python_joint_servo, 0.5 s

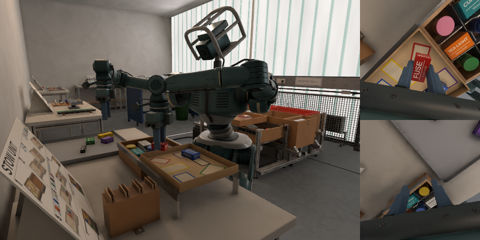R joints 119 73 -104 108 -77 102 -88, 397 -368 983, -1 0 -100, -84 -54 1, 46. L joints 105 4 -100 79 -73 84 -11, 459 -48 921, 0 -1 -100, -99 -12 0, 27. Torso joints 303. Base. Camera 1072 376 1169, -85 -48 -21, -49 87 -1
right.servo_j([2.084, 1.276, -1.808, 1.882, -1.350, 1.775, -1.535])
right.gripper.move(0.046)
left.servo_j([1.828, 0.077, -1.750, 1.380, -1.283, 1.462, -0.189])
left.gripper.move(0.027)
torso.move(0.303)
base.move(0.000, 0.000, 0.000)

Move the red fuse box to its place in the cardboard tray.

right.servo_j([2.084, 1.275, -1.808, 1.881, -1.349, 1.775, -1.536])
left.servo_j([1.799, 0.073, -1.769, 1.378, -1.306, 1.434, -0.189])
left.gripper.move(0.021)
